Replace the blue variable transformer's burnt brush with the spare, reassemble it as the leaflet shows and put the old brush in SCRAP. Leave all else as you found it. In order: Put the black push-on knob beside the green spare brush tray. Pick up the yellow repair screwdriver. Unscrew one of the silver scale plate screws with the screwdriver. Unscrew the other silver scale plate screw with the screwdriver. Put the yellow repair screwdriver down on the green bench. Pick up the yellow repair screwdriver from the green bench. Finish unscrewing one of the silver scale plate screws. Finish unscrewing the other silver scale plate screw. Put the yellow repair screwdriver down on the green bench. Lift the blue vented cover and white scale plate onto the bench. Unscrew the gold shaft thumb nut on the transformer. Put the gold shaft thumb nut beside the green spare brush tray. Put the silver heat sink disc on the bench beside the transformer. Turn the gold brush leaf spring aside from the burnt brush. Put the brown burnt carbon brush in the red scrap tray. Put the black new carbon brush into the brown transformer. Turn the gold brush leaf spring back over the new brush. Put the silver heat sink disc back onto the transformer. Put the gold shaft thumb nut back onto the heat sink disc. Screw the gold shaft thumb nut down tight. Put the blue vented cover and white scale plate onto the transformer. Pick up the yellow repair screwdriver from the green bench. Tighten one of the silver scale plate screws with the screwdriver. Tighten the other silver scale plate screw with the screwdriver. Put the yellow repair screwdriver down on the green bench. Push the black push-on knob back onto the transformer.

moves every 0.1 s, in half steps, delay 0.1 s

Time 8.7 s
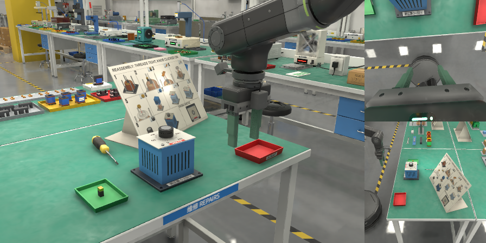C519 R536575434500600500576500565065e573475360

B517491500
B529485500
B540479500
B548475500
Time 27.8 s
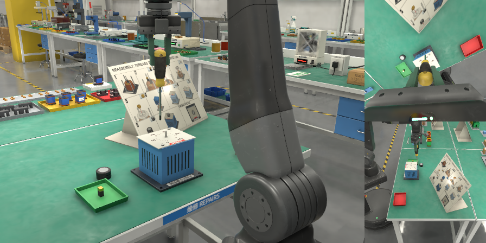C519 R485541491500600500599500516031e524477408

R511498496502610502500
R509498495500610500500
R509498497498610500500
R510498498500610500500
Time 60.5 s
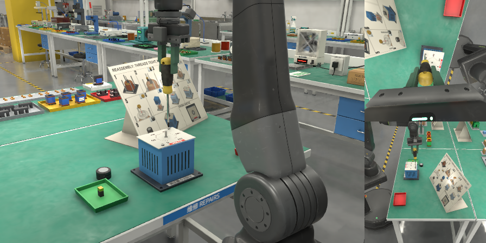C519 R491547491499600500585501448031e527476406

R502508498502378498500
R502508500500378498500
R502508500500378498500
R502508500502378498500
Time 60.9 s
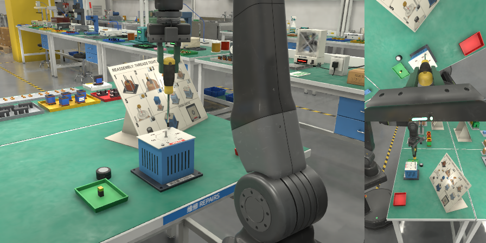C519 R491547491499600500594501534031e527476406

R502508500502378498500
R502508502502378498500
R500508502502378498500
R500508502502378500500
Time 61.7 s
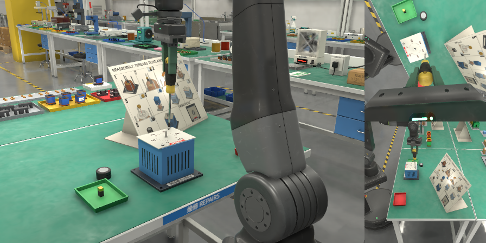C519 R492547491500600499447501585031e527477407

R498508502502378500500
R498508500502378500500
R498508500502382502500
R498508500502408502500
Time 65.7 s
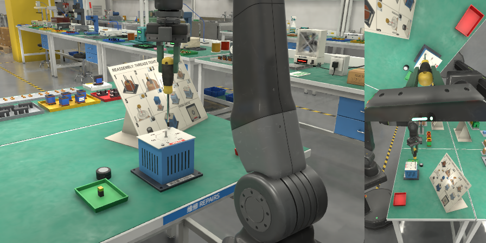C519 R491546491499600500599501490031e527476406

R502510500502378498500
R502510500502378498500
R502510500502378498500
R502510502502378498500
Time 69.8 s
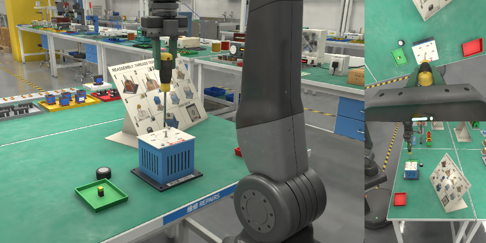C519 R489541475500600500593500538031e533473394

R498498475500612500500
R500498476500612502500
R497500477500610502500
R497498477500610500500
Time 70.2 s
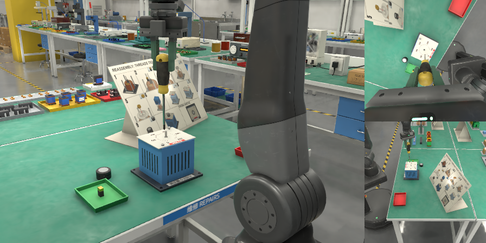C519 R489541470500600500590501456031e535473391

R497498477498612500500
R497498477500612502500
R497500477500612500500
R497500477500610500500
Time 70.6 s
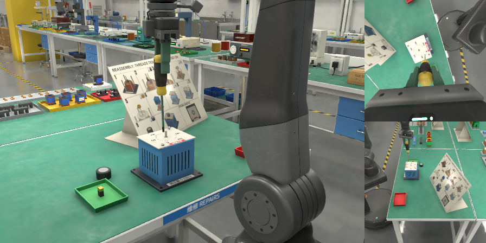C519 R488541465500600500529501404031e537473388

R497500477500606500500
R499502480500596502500
R500510488500562500500
R499516494500526500500
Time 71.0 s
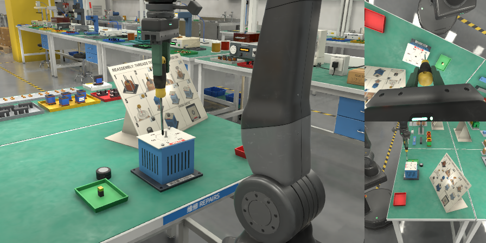C519 R488542461499600500457500410031e540472385

R498514498500508500500
R500506498
R500502500500502500500
hold
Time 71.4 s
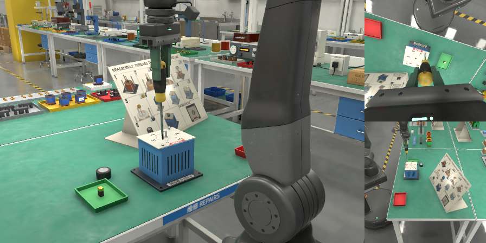C519 R488545461500600500451500413031e540472385

hold
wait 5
R500504498
R502510498
R502514498
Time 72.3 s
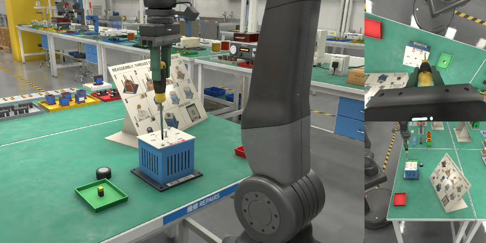C519 R488545461500600500451500413031e539472385

R500512498500496500500
R500508498500480500500
R500504498500458500500
R500504498500424500500
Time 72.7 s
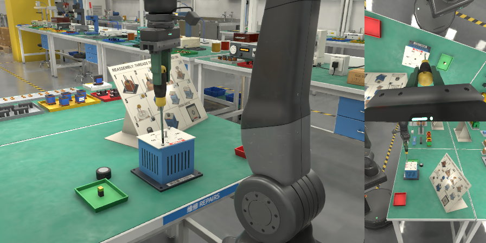C519 R488547461500600500456500410031e539472385

R498504498500396500500
R498504498500384500500
R500504498500380500500
R500504498500380500500
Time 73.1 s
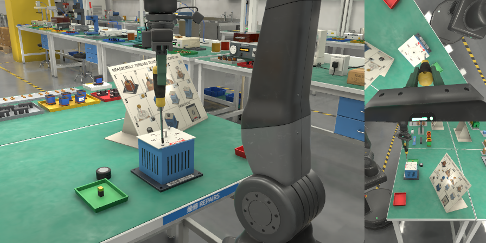C519 R488547461500600500523500403031e539472385

R500504498500380498500
R500504498500380498500
R502506500500380498500
R502506500500380500500
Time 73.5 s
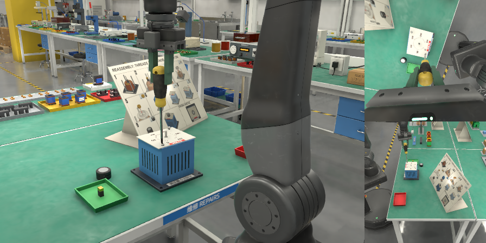C519 R488547460500600500590500457031e539472385

R502506500502380500500
R502506500502378498500
R502506500502378498500
R502506502502380498500
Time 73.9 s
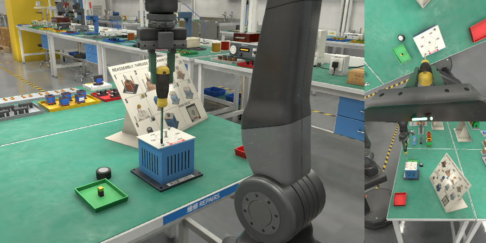C519 R488547460499600499590501543031e540472385

R502506502502380500500
R500506502502380500500
R500506502504380501500
R498506502504380501500
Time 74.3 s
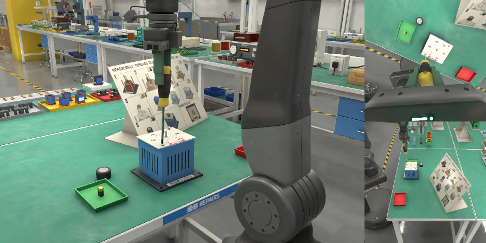C519 R489547460500600499523501597031e539472386

R498506502504380501500
R498506502502380500500
R498506502502380500500
R498506502502380502500
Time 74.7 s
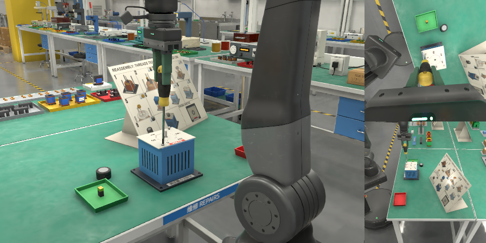C519 R489547461500600499439501579031e539473386

R498506502502380502500
R498506500502378502500
R498506500502384500500
R498506500502410500500
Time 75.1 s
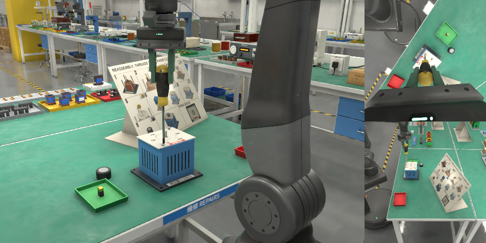C519 R488547461500600500400500503031e539473386

R498506500500440500500
R498506500500468502500
hold
hold
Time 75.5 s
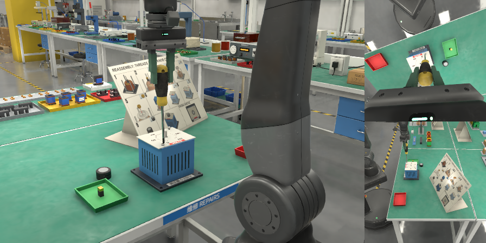C519 R488547461500600500410500456031e539473386

R498496500500506500500
R498488500500518500500
R500484498500552500500
R502488498500586502500
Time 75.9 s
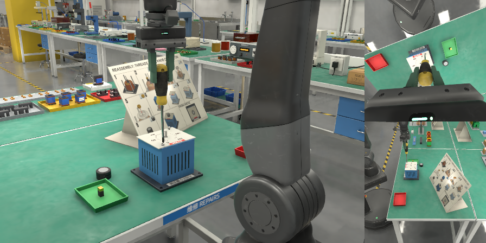C519 R488546461500600500408500460031e539473386

R502494498500600500500
R500496498500604500500
R500498498500604500500
R502500498500604500500
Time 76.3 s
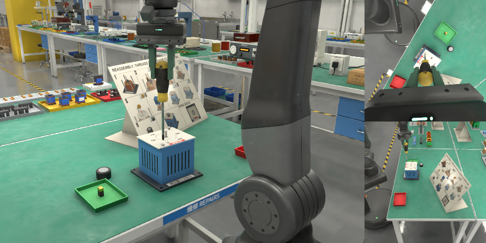C519 R488545461500600500404500529031e540472385

R502504498500604500500
R500506498500600500500
R500512498500568500500
R500514498500528500500
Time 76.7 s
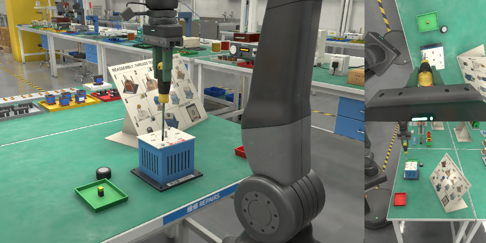C519 R489545461500600500451500587031e540472385

R500510500500492500500
R500502500500462500500
R498500500500426500500
R498500500500396500500
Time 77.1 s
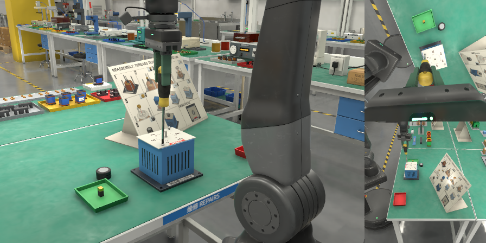C519 R488548461500600500451500587031e539472385

R500500498502384500500
R500500498502384500500
R500498500502382500500
R500498500500386498500
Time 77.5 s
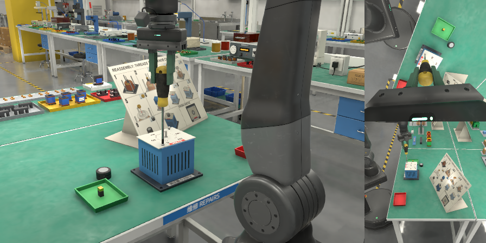C519 R488548461499600500403499524031e540472385

R500498500500412498500
R500500500502442498500
R500500500502470500500
hold
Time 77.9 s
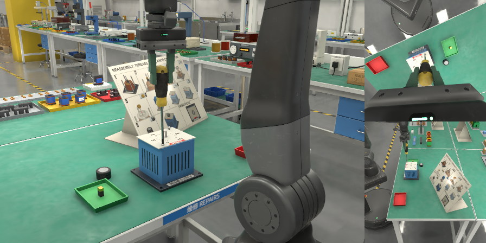C519 R488548461500600500409500459031e539473386

hold
R500492498502506498500
R502484498502518498500
R502484498500556500500
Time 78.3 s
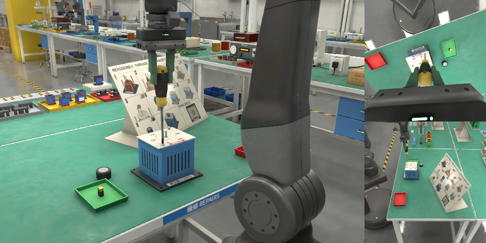C519 R488547461500600500410500457031e539473385

R502488498500594502500
R500494498500610500500
R500496498500614500500
R500498498500614500500
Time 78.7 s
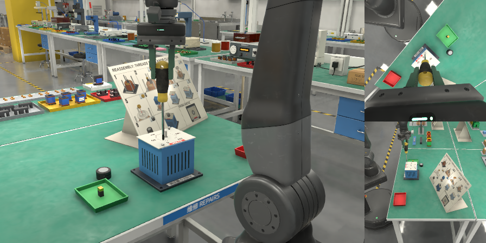C519 R488545461500600500401500514031e540472385

R500498498500614500500
R500500498500614500500
R500500498500614500500
R500500498500614502500
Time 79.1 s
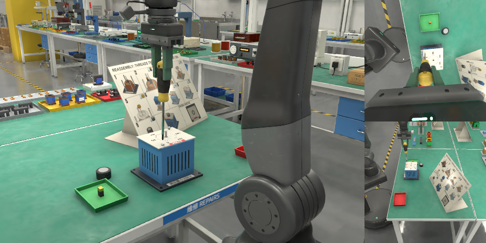C519 R488545461500600500446500584031e540472385

R500498498500614502500
R500498498500616500500
R500498498500616500500
R498500498500614500500
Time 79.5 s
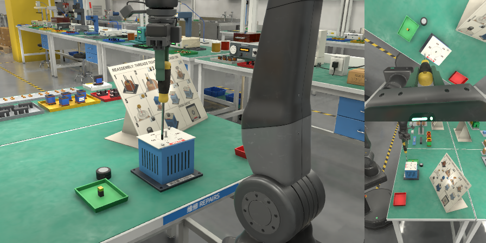C519 R488545461500600500528500596031e540472385

R498500498500614502500
R500498498500614502500
R500498498500614500500
R498498498498614500500
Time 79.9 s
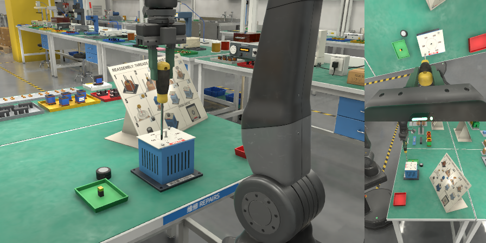C519 R488545460500600500591500542031e540472385

R498500500500614500500
R500500500500616500500
R500500498500616502500
R500502500500614502500
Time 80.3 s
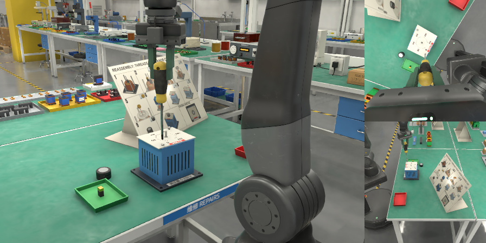C519 R488545460500600500591500459031e540472385

R500506500500606500500
R500512500500572500500
R500514498500532500500
R500508498500494500500
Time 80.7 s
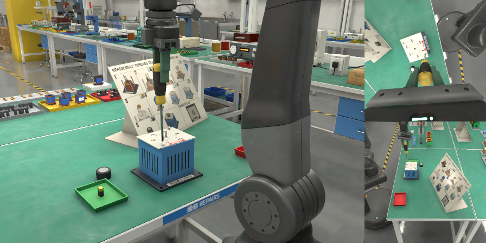C519 R488546461500600500541500409031e540472385

R500502498502462500500
R500500498502424500500
R500500500502396500500
R500500500500384500500
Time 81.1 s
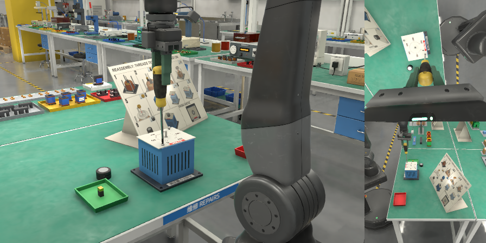C519 R488547460500600500563500423031e540472385

R500500500502380500500
R500500498502380500500
R500500498502380500500
R500500500500380502500
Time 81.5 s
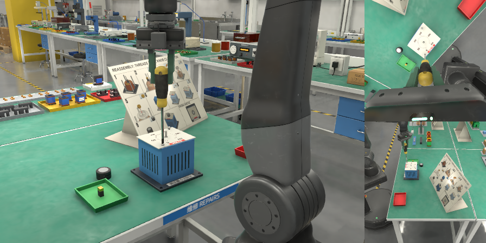C519 R488547460500600500600500500031e540472385

R500500500500382502500
R500500500502382500500
R500500500502380500500
R500498500500380500500
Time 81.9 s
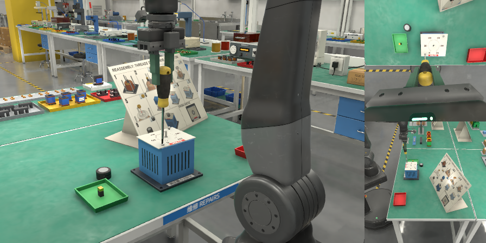C519 R488547460500600500563500577031e540472385

R500498500500380500500
R500500500500380500500
R500500500500382500500
R500500500500382500500
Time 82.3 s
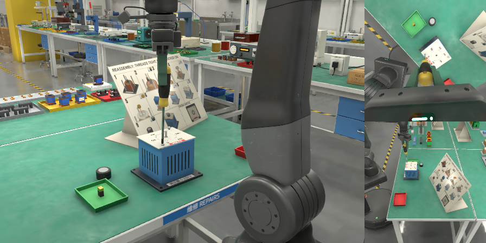C519 R488547461500600500479500598031e540472385

R500498500500380500500
R500498498500380500500
R500498498502382500500
R500500498502382500500
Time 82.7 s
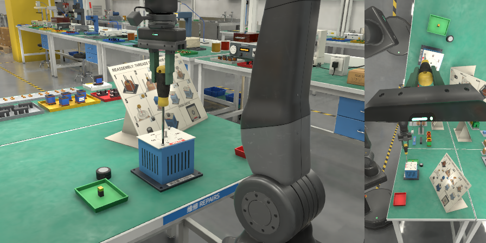C519 R488547461500600500411500545031e539472385

R498500500500386500500
R498500500500410498500
R500498500500442498500
R502490500
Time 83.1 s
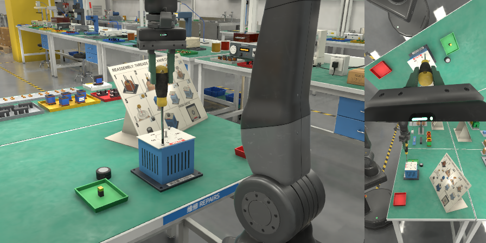C519 R488548461500600500405500468031e539472386

R502484500502508500500
R500484498502554500500
R500488498500592500500
R500494498500610502500
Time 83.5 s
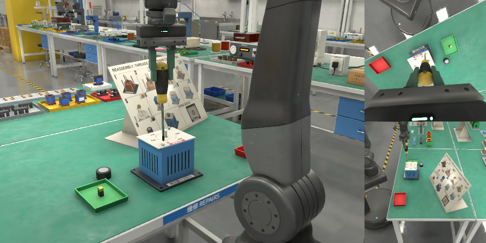C519 R488545461500600501403500474031e540472385

R502498498500614502500
R502498498500614500500
R500498498500614500500
R500498498500614500500
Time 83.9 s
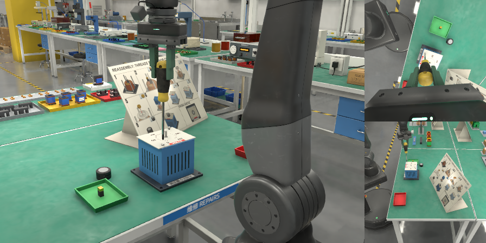C519 R489544461500600500416500554031e540472385

R501500496500614500500
R500500498500614500500
R500498498500614500500
R500498498500616502500
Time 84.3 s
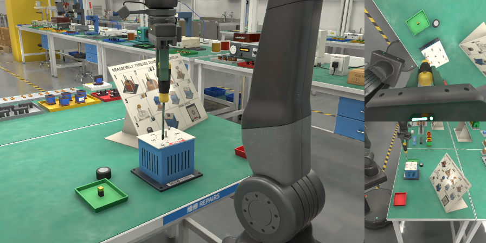C519 R488545461500600501485499599031e540472385

R498498498500616502500
R498500498500614500500
R498500498498614500500
R500500498500614502500
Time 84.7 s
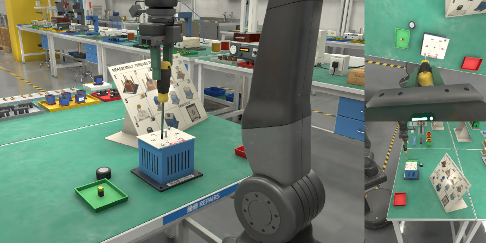C519 R488544461500600501565499576031e540472385

R500498498500614502500
R500498498500614500500
R498498500500614500500
R498500500500616500500
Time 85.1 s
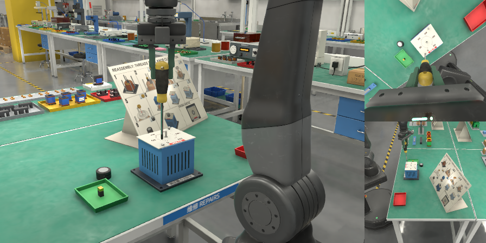C519 R488544460500600500600500500031e540472385

R500500500500616500500
R500502500500614500500
R500506500500608502500
R500512498500572502500
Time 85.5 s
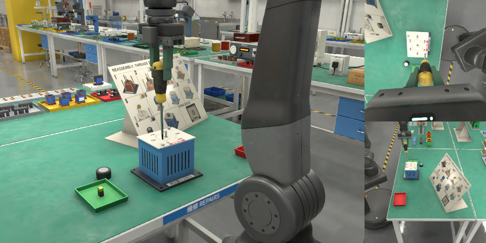C519 R488545461500600500566500425031e540472385

R500514498500534500500
R500510498
R500504500500504500500
R500500500
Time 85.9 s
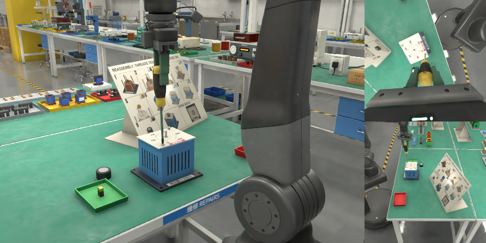C519 R488547461500600500536500407031e539472385

hold
R500500498502496500500
R500500498502480500500
R500500500502458500500
